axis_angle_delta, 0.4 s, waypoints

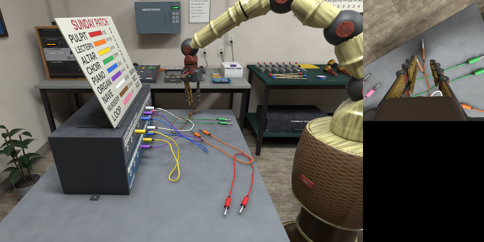R 495 -518 78, -12 -11 -99, -70 71 1, 32. Base. Camera 895 552 494, -27 -87 -42, -95 30 -1

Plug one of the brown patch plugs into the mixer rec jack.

position: -2.4 -2.5 -1.1; rotation: 0.65 -0.71 0.26 6.0
base: 0.0 0.0 0.0
